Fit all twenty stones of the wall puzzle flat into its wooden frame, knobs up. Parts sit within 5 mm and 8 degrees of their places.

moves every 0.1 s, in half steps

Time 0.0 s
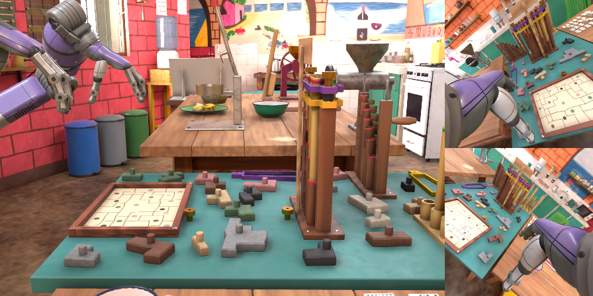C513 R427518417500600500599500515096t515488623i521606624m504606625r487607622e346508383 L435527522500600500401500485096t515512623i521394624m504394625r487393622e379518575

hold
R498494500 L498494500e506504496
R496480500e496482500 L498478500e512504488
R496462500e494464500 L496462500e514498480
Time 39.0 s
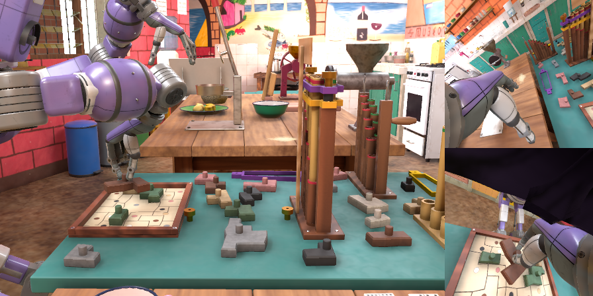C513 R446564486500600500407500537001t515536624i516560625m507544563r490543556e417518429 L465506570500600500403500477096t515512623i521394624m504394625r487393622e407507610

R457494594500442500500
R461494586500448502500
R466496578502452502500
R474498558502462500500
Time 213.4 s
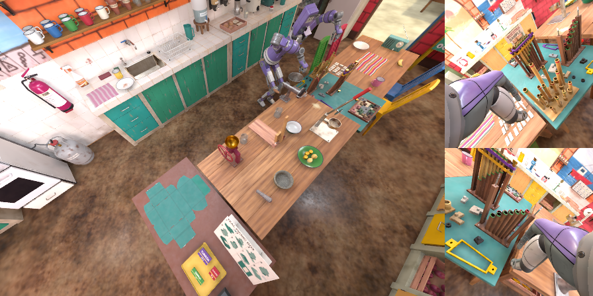C562 R711787638500600500568500427014t515526624i515568625m506544574r490540566e622711661 L816758735500600499461501592014t515474625i515433625m506457575r490460566e782743824

B546536442
B545536443
B544536444
B542534446
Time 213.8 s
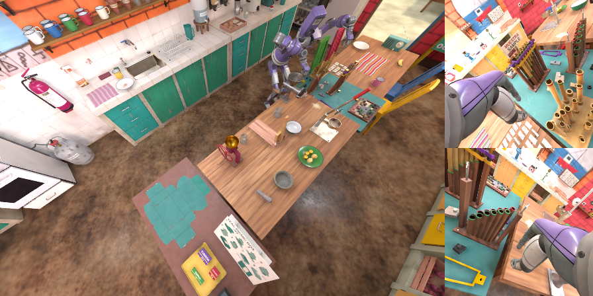C562 R713787625500600500555500417014t515526624i515568625m506544574r490540566e630711663 L834758704500600500477500597014t515474625i515433625m506457575r490460566e815743797

B539531451
B536529454
B532527458
B528523464
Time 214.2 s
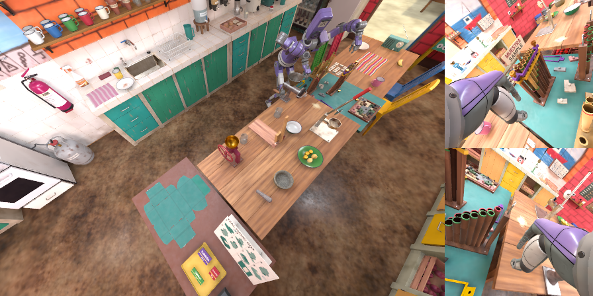C562 R713787615500600500544500410014t515526624i515568625m506544574r490540566e636711664 L843758677500600500490500600014t515474625i515433625m506457575r490460566e838743771

B524520470
B519516476
B514512482
B508507489
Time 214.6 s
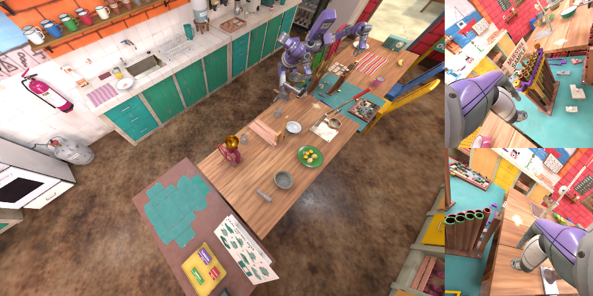C562 R713787610500600500538500407014t515526624i515568625m506544574r490540566e640710664 L847758664500600500497500600014t515474625i515433625m506457575r490460566e849743755

hold
hold
hold
hold
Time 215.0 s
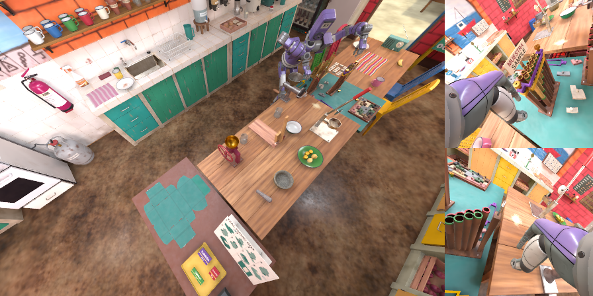C562 R712787611500600500537500407014t515526624i515568625m506544574r490540566e640710665 L846758664500600499497501600014t515474625i515433625m506457575r490460566e850743754

hold
L489522497500510500500
L476548496500520500500
L463578492500532500500
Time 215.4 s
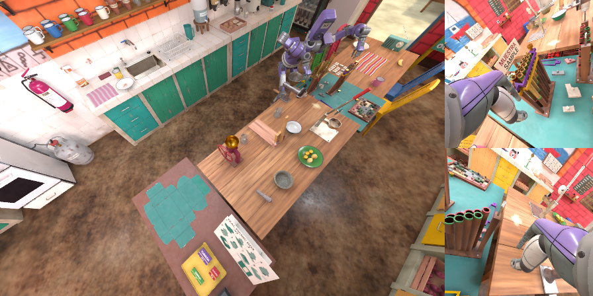C562 R712787611500600500537500407014t515526624i515568625m506544574r490540566e640710664 L843765663500600500507500600014t515474625i515433625m506457575r490460566e849744755

L454596490500540500500
L447612488500546500500
L447614488500546500500
L447614488500548500500
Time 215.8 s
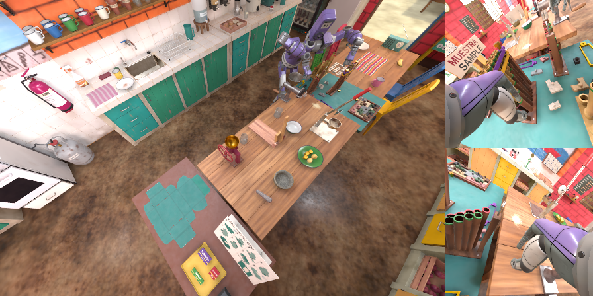C562 R712787611500600500537500407014t515526624i515568625m506544574r490540566e640710664 L834785660500600500535500594014t515474625i515433625m506457575r490460566e850747755

L445616489500548500500
L445616489500548500500
L446614490500546500500
L449610490500544500500
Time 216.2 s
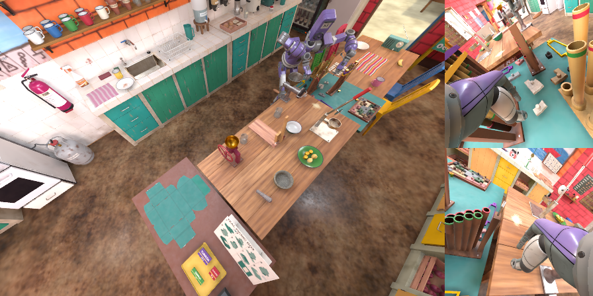C562 R712787611500600500537500407014t515526624i515568625m506544574r490540566e640710665 L821813658500600500568500573014t515474625i515433625m506457575r490460566e855751746

L456598491500538500500
L472574492500526500500
L484554496500514500500
L493528499499506499500
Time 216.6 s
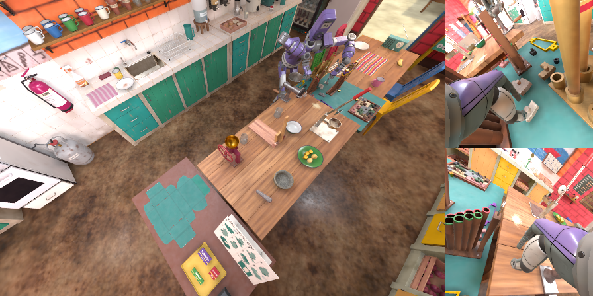C562 R712787610500600500537500407014t515526624i515568625m506544574r490540566e640710664 L815828656500600501580500561014t515474625i515433625m506457575r490460566e858757735

hold
hold
hold
L501508499
L500518500
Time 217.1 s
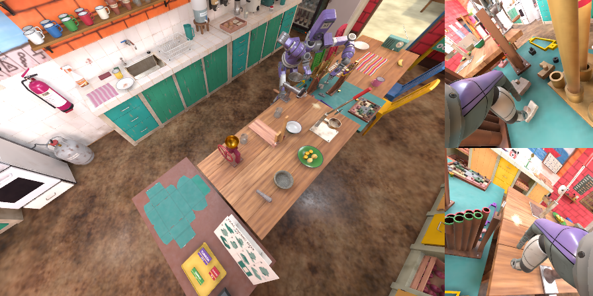C562 R712787611500600500537500407014t515526624i515568625m506544574r490540566e640710664 L815829656500600500580500560014t515474625i515433625m506457575r490460566e858758735

L500526500500502500500
L500528500
L500524500
L500518500
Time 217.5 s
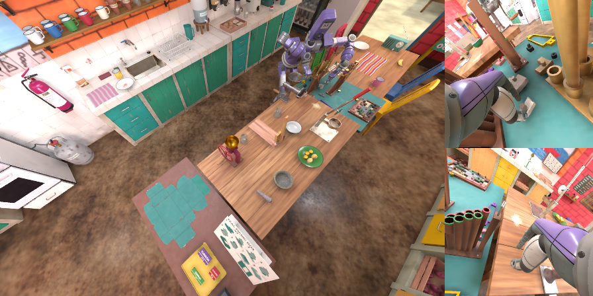C562 R712787611500600500537500407014t515526624i515568625m506544574r490540566e640710664 L815834656500600500580500560014t515474625i515433625m506457575r490460566e858759733

hold
L500502500
Lt500496500i500502500
Lt500493500i500505500
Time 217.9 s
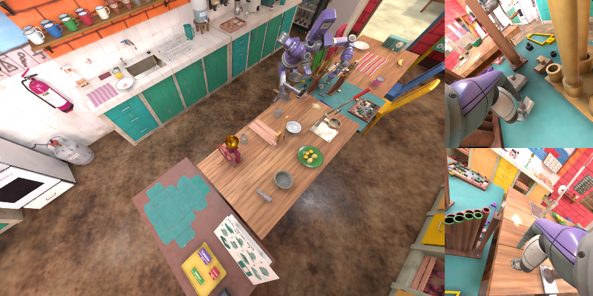C562 R712787611500600500537500407014t515526624i515568625m506544574r490540566e640710664 L815835656500600500580500560013t515473625i515433625m506457575r490460566e858760733

hold
Lt500494500i500505500
Lt500495500i500505500
Lt500495500i501505500
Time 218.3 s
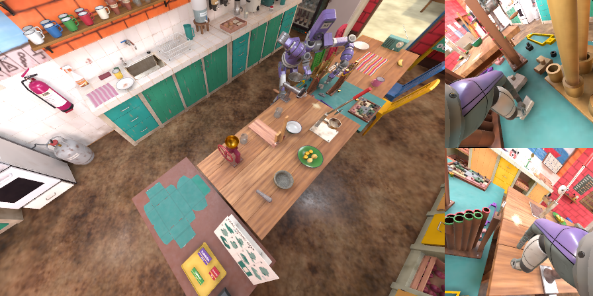C562 R712787611500600500537500407014t515526624i515568625m506544574r490540566e640710664 L815835656500600500580500560003t515466625i515439626m506457575r490460566e858760733

Lt500499500i500502500
Lt501494498i501505498m500500499r500500499
Lt501489496i501510496m500500497r500500497
Lt501486495i502513495
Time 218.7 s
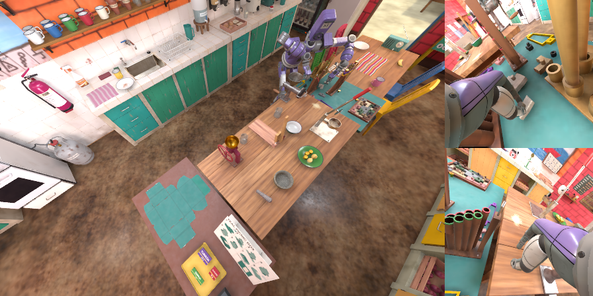C562 R712787611500600500537500407014t515526624i515568625m506544574r490540566e640710664 L815835656500600500580500560001t515465625i516440625m506457573r490460565e858760733

Lm500500497r500500497
Lm500500497r500500497
Lm500500497
Lm500500497r500500497
hold
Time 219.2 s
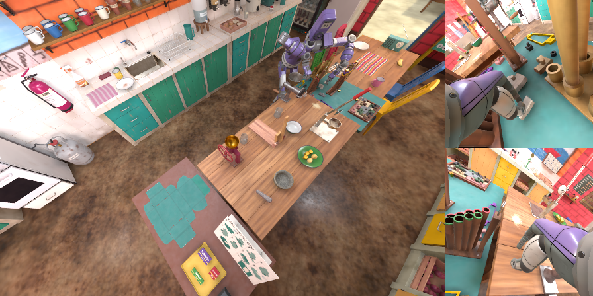C562 R712787611500600500537500407014t515526624i515568625m506544574r490540566e640710664 L815835656500600500580500560001t515464624i516440625m506456569r490460561e858760733

L500496500m500500497r500499497
L500476500
L504452501500498500500
L526436508500488500500m500500497r500499498
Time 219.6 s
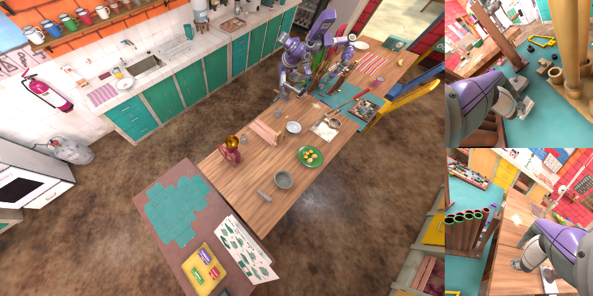C562 R712787610500600500537500407014t515526624i515568625m506544574r490540566e640710664 L816830656500600500580500560001t515464624i516440625m506456567r490459558e858758735

L551434513500476500500e487470557
L581454519501462501500
L602480523501452501500m500499498r500499499
L614496520500448500500
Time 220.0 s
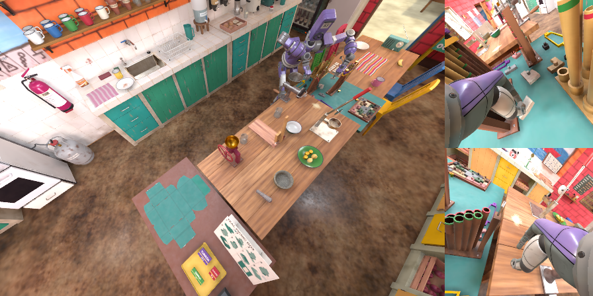C562 R712787611500600500537500407014t515526624i515568625m506544574r490540566e640710664 L831821660500600500562500578001t515464624i516440625m507456564r490458556e854751747

L618500510500448500500
L616500494501452499500
L617500479501454499500
L614502462500456497500
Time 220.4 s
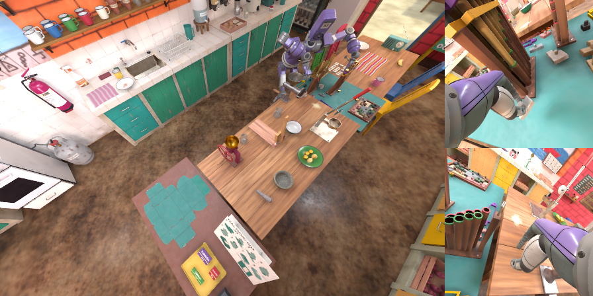C562 R712787611500600500537500407014t515526624i515568625m506544574r490540566e640710664 L856820660500600501530499595001t515464624i516440625m507455563r490457556e852749750

L605508454500460497500
L585530457499468499500
L556554470499478499500
L526558484
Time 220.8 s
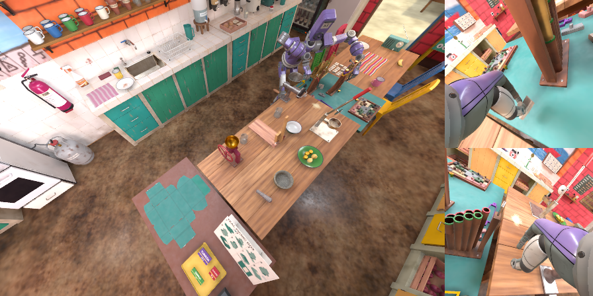C562 R712787610500600500537500407014t515526624i515568625m506544574r490540566e640710664 L874827652500600500507500600001t515464624i516440625m507455563r490457556e856753742

L507548493
L500528497
hold
hold
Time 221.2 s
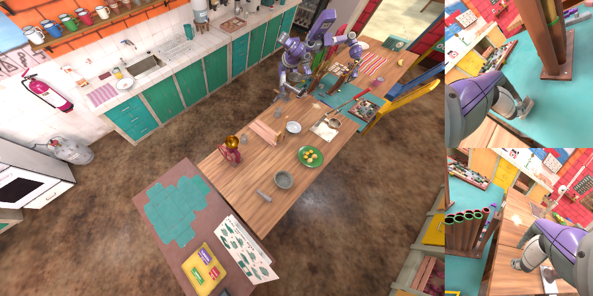C562 R712787610500600500537500407014t515526624i515568625m506544574r490540566e640710664 L876833652500600500506500600001t515464624i516440625m507455563r490457556e857755739

L499500501
hold
L500504500
L500508500
L500512500
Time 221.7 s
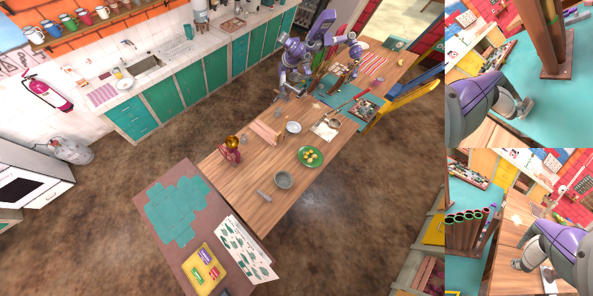C562 R712787611500600500537500407014t515526624i515568625m506544574r490540566e640710664 L875834652501600500506500600001t515464624i516440625m507455563r490457556e857755739

L500510500
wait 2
Lt502490497i502509497
Lt501497499i501503499
Lt500501500i500499500
Li499499500
